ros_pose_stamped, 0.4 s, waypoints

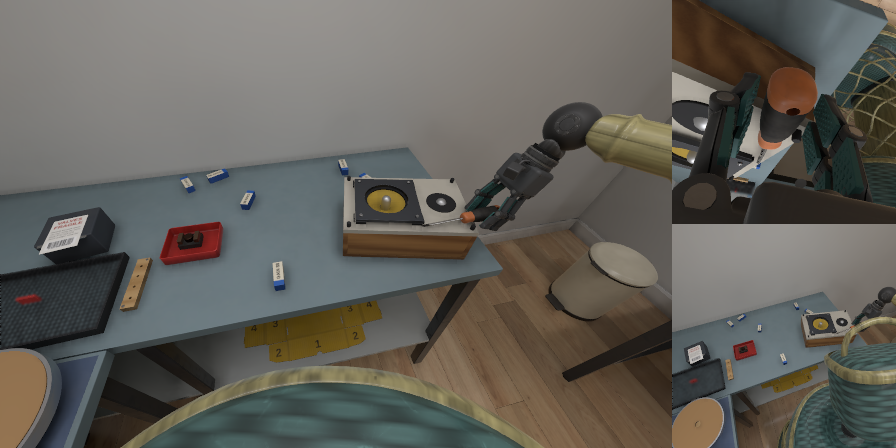R 616 -329 121, -12 39 -91, -96 -27 1, 52. Base. Head 3 46. Camera 131 4 569, 69 4 -72, 6 -100 0
pose: {position: {x: 0.6158, y: -0.3286, z: 0.1213}, orientation: {x: -0.779, y: 0.592, z: 0.167, w: 0.121}}
gripper: {position: 0.0524}
base: {forward: 0.0000, left: 0.0000, turn_left: 0.000}
head: {pan: 0.058, tilt: 0.802}

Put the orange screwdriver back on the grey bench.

pose: {position: {x: 0.6162, y: -0.3268, z: 0.1245}, orientation: {x: -0.797, y: 0.604, z: 0.006, w: 0.000}}
base: {forward: -0.0001, left: 0.0000, turn_left: 0.000}
